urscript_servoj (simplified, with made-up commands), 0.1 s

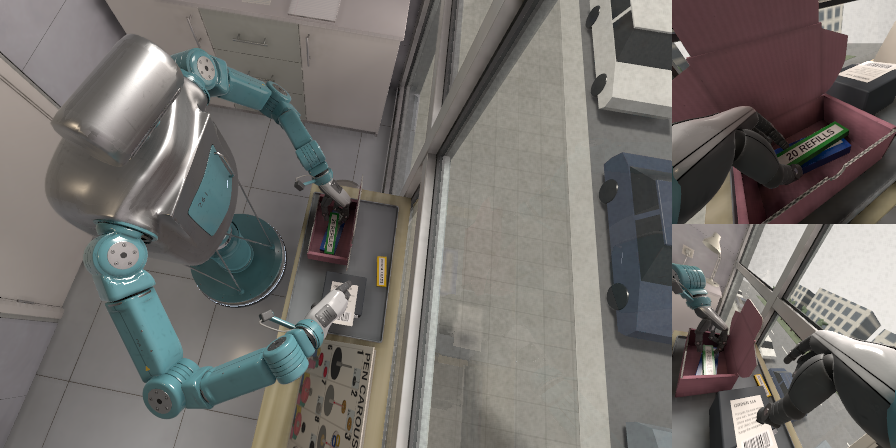R joints 50 52 -26 104 93 -67 -12, 509 -214 229, 4 37 -93, 66 69 30, 52, tips 15 1 124, 15 92 125, 6 43 74. L joints 33 30 -46 115 29 -64 59, 464 47 48, -4 -47 -88, -99 11 -1, 17, tips 16 -25 124, 15 -69 125, 6 -45 63. Torso joints 331. Base. Camera 513 -334 1082, -4 33 -94, 98 18 3
right: servoj([0.8693, 0.9135, -0.4572, 1.8085, 1.6145, -1.1692, -0.2177])
right: rq_move(116)
right: set_thumb([0.015, 0.001, 0.124])
right: set_index([0.015, 0.092, 0.125])
right: set_middle([0.006, 0.043, 0.074])
left: servoj([0.5723, 0.5274, -0.8078, 1.9995, 0.5007, -1.1161, 1.0314])
left: rq_move(210)
left: set_thumb([0.016, -0.025, 0.124])
left: set_index([0.015, -0.069, 0.125])
left: set_middle([0.006, -0.045, 0.063])
set_torso([0.331])
set_base([0.000, 0.000, 0.0000])

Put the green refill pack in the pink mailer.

right: set_thumb([0.015, 0.000, 0.124])
right: set_middle([0.006, 0.044, 0.074])
left: servoj([0.5701, 0.5264, -0.8089, 1.9959, 0.4978, -1.1130, 1.0308])
left: rq_move(203)
left: set_thumb([0.016, -0.023, 0.124])
left: set_index([0.015, -0.071, 0.125])
